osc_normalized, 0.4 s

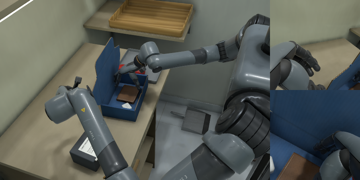R 576 -172 70, -1 12 -99, 100 8 -1, 96, tips 17 -13 122, 28 101 125, 6 105 124, -18 105 121. L 621 111 246, -16 -71 -68, -99 16 6, 28, tips 17 -24 124, 26 -69 125, 6 -69 124, -15 -70 121. Base. Camera 145 615 880, 32 -65 -68, -91 -41 -4

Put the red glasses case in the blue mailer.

[-0.042, -0.131, 0.169, 0.050, -0.076, -0.353, -0.96, 0.000, 0.007, 0.001, -0.001, -0.004, 0.003, 0.000, -0.008, 0.003, 0.000, 0.000, 0.000, 0.000, 0.000, 0.000, 0.000, 0.000, 0.000, 0.42, 0.000, 0.000, 0.000, 0.000, 0.000, 0.000, 0.000, 0.000, 0.000, 0.000, 0.000, 0.000, 0.000, 0.000, 0.000]
